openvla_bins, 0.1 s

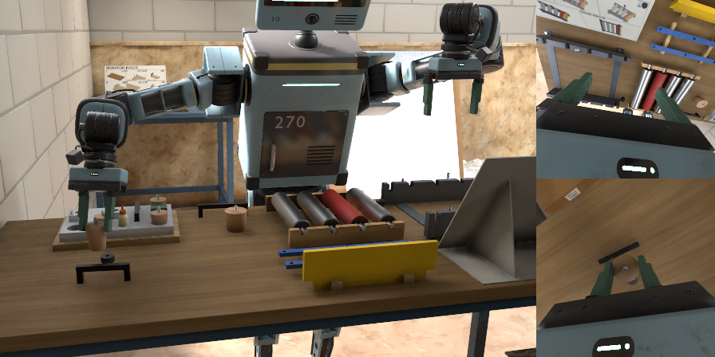R -363 100 1122, -3 99 -12, -100 -2 8, 42. L 436 -165 1273, 0 96 27, -98 5 -19, 110. Base. Camera 1363, 1 -96 -27

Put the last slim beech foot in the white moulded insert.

116 123 147 127 145 133 84 128 128 128 128 128 128 255 128 128 128
